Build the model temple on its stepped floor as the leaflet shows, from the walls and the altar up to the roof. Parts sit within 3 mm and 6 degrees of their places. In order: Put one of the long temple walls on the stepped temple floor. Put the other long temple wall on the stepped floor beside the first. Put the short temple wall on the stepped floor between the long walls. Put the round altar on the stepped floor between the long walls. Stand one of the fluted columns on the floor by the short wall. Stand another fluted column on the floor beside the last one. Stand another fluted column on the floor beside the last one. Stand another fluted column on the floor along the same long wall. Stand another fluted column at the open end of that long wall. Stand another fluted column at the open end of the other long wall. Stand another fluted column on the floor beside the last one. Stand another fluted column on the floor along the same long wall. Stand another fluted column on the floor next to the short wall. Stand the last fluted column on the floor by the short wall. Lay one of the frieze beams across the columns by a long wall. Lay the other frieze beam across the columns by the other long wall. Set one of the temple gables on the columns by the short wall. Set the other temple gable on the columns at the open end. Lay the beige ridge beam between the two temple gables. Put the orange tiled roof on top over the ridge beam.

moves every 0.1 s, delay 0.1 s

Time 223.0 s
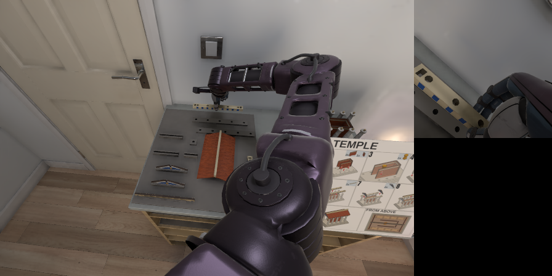C550 R511627396502600497511503599017t513523605i520552605m506552606r492534554l482533548e557558333 E444550

R529478481502497502500
R524483485
R515489490
R506494496
R500498499500500500500
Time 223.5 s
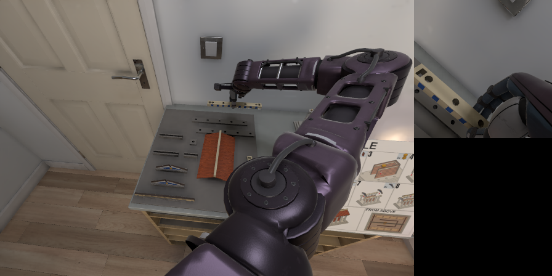C550 R525617388500600500507500600017t513523605i520552605m506552606r492534554l482533548e572551322 E444550

hold
hold
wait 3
R498500500
hold
hold
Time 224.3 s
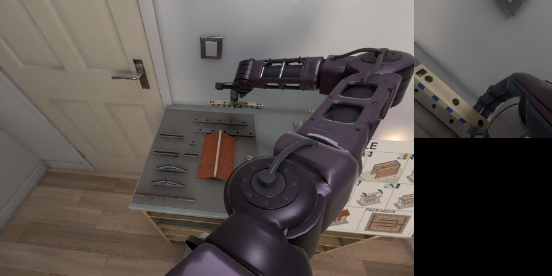C550 R525617388499600500507500600017t513523605i520552605m506552606r492534554l482533548e572551321 E444550

hold
B497499499
B487495494
B473490488
B459486483
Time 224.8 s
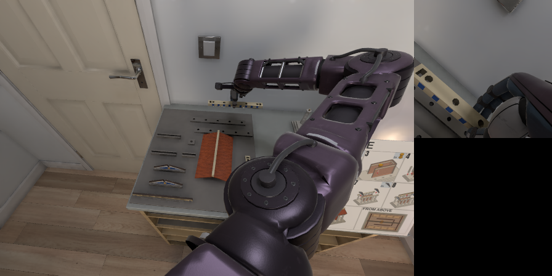C550 R526617388500600500507500600017t513523605i520552605m506552606r492534554l482533548e572551321 E444550

B449484479
B445482477
B444481476
B448482478
B456486482
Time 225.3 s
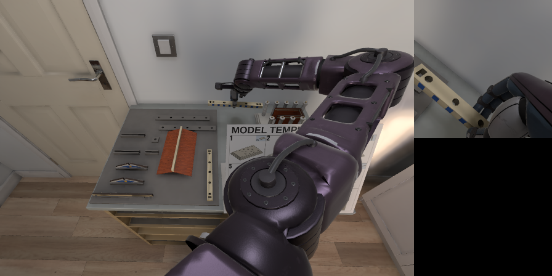C550 R525617388499600500507500600017t513523605i520552605m506552606r492534554l482533548e568551323 E444550

B469490487
B482494492
hold
hold
hold
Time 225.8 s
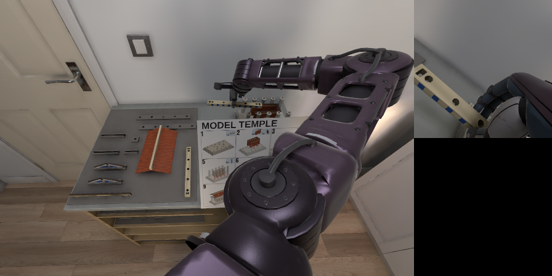C550 R524617388499600500507500600017t513523605i520552605m506552606r492534554l482533548e571551322 E444550

hold
hold
hold
hold
hold
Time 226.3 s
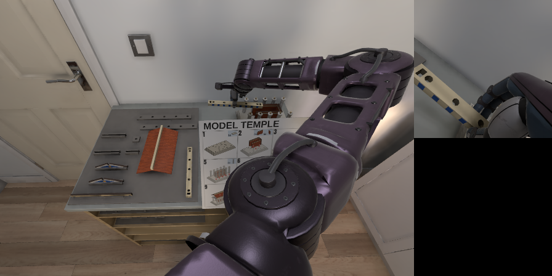C550 R525617388499600500507500600017t513523605i520552605m506552606r492534554l482533548e572551321 E444550

R508501506
R519503514499499499500
R530505522
R536506526498499499500
R539506528498499498500
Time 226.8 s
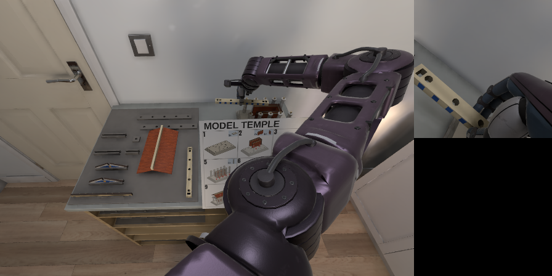C550 R534619395500600499506501600017t513523605i520552605m506552606r492534554l482533548e572551321 E444550

R540506528499498498500
R540506528500498499500
R540505527501497500500
R536506524502496500500
R529506520503496500500
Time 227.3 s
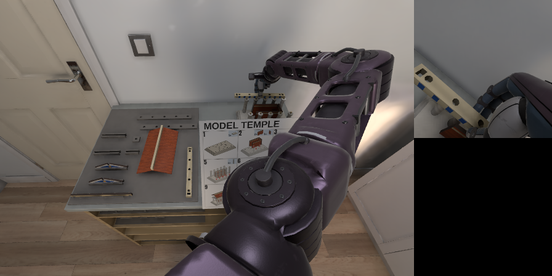C550 R555622409501600497502503600017t513523605i520552605m506552606r492534554l482533548e568553325 E444550

R520507514
R512507508502499500500
R505505503
hold
hold
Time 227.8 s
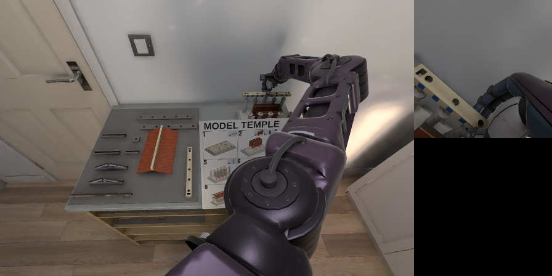C550 R563626415500600500499500600017t513523605i520552605m506552606r492534554l482533548e564557329 E444550

hold
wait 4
R498503497499499500500
R498506498498498501500
R498505499
R498503499
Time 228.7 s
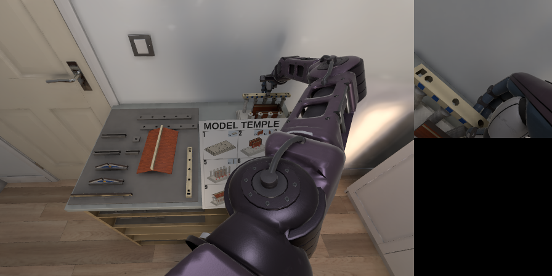C550 R563627415500600498497502600017t513523605i520552605m506552606r492534554l482533548e563558330 E444550

R498502498
R498502498
R499501498
hold
hold
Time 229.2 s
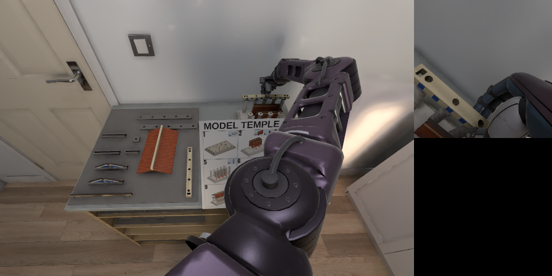C550 R563629415500600498497502600017t513523605i520552605m506552606r492534554l482533548e562559330 E444550

hold
R498501498
R498502498m500499500
R498502498t500501500i500499500m500499500
Rt500499500i500501500m500501500
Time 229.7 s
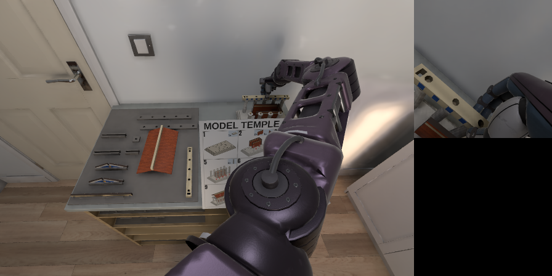C550 R563630415500600498497502600017t513523605i520552605m506552606r492534554l482533548e561559331 E444550

Rt500497500i500504500m500503500
Rt500495500i500506500m500506500
Rt500496500i500506500m500507500r500500501l500500501
Rt500499500
Rr500500501
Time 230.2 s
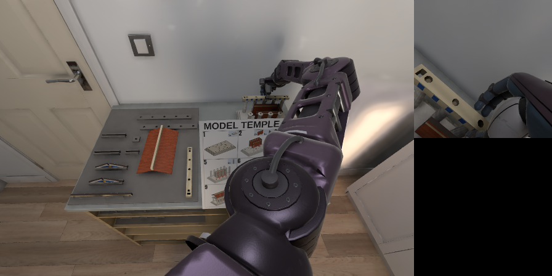C550 R563630415500600498497502600028t512518605i520559606m506559606r492534554l482533549e561559331 E444550

Rr500500501l501500501
hold
Rm500499500
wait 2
R498494498
R499488497500501500500
R501484493500507500500
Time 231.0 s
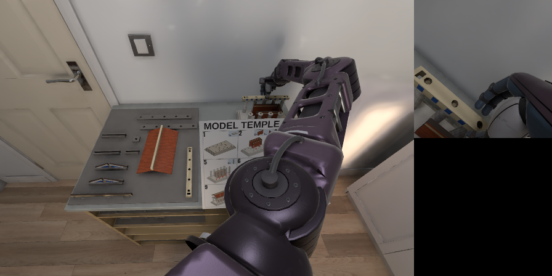C550 R563629415500600498497502600028t512519605i520560606m506559606r492534555l482533550e561559330 E444550

R503483489500514500500t500501500
R505485484501518500500e517487486
R505489481501520500500
R504493480501520500500
R504497479500520499500
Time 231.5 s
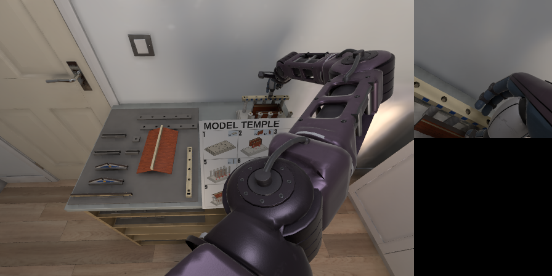C550 R565622408499600499524501597028t513520605i520560606m506559606r492534555l482533550e569553324 E444550

R504500479499520500500
R504500481499518500500
R503500487499511500500
R501499494500504500500
hold
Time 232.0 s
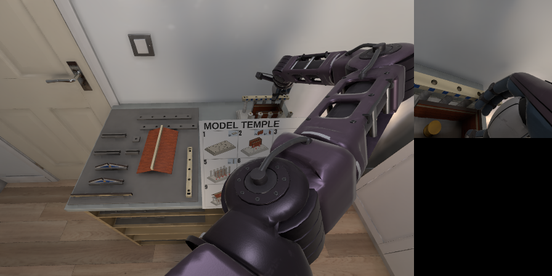C550 R568622400500600499549501587027t513520605i520560606m506559606r492534555l482533550e572548320 E444550

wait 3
R498500500
hold
R499500500
hold
hold
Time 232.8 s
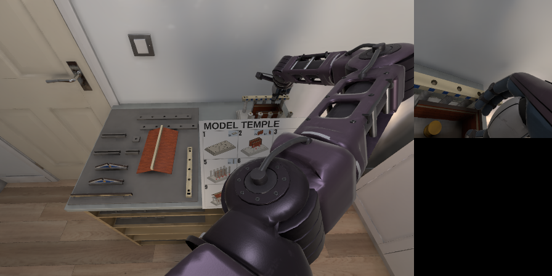C550 R568622400499600499549501587027t513520605i520560606m506559606r492534555l482533550e572548320 E444550

hold
B500501503
B500506512
B500512526
B500518539
B500524551
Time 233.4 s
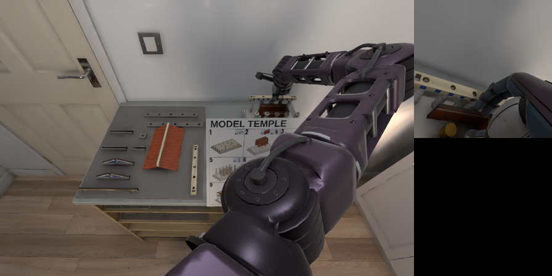C550 R568622400499600499549502587027t513520605i520560606m506559606r492534555l482533550e574548319 E444550

B500529561
B499532568
B498534574
B498535576
B499536577
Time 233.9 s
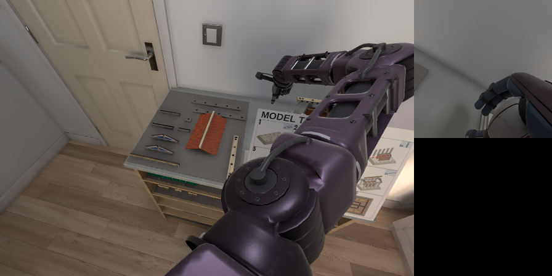C550 R568622400499600499549501587027t513520605i520560606m506559606r492534555l482533550e577548320 E444550

B499534573
B499532568
B499528561
B500523549
B500517538
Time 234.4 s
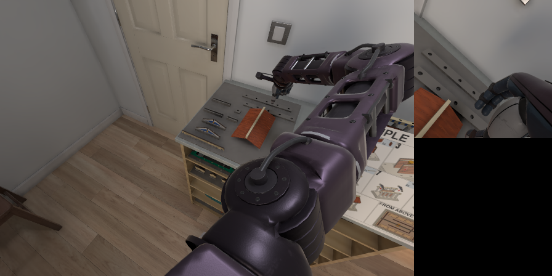C550 R568622400500600499549501587027t513520605i520560606m506559606r492534555l482533550e576548321 E444550

B500512525
B500505512
hold
hold
hold
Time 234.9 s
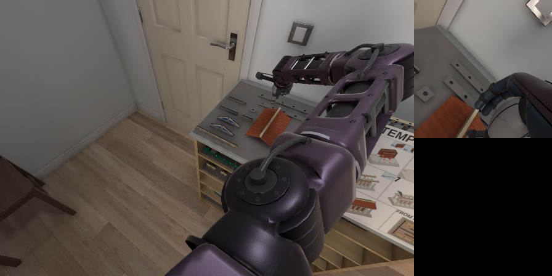C550 R568622400500600499549501587027t513520605i520560606m506559606r492534555l482533550e572548321 E444550

hold
hold
hold
hold
R502503492500506500500
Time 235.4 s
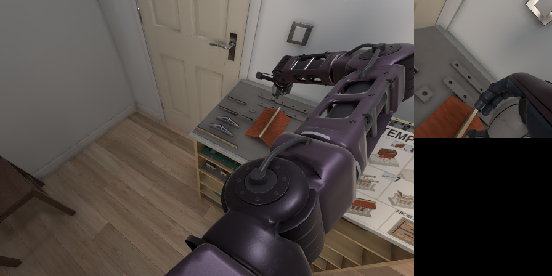C550 R568622400499600499549501587027t513520605i520560606m506559606r492534555l482533550e572548320 E444550

R504507483500512500500
R505509479500517499500
R505508481500518499500
R505509482500519500500
R505510481500520500500
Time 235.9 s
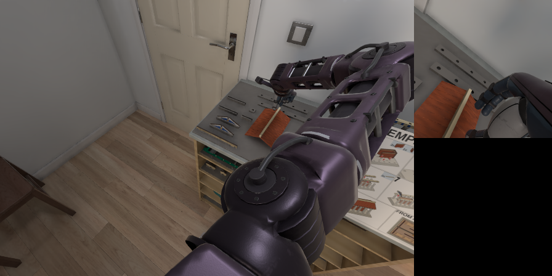C550 R571626392500600499569501573027t513520605i520560606m506559606r492534555l482533550e573547319 E444550

R505511480500520500500
R505511480499520500500
R505511480499519500500
R504512480500519500500
R505513480500520499500
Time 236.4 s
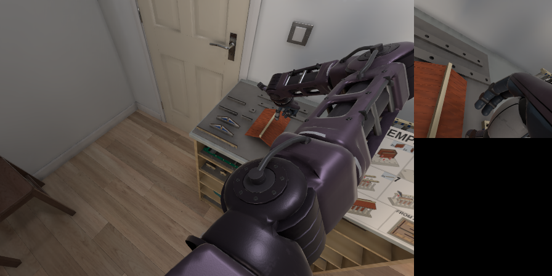C550 R574632382499600499590501544027t513520605i520560606m506559606r492534555l482533550e573548320 E444550

R505512480499520499500
R505512480499520500500
R505512480500520500500
R505511480500519500500
R505510480500519500500
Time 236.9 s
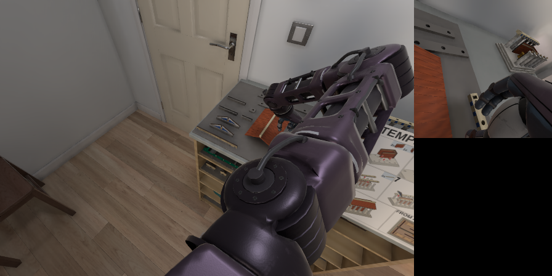C550 R577638372499600500600501510027t513520605i520560606m506559606r492534555l482533550e571549322 E444550

R505510480500519499500
R505510481500520499500
R505509482499520500500
R504508483499520500500e499508502
R504507483500519500500
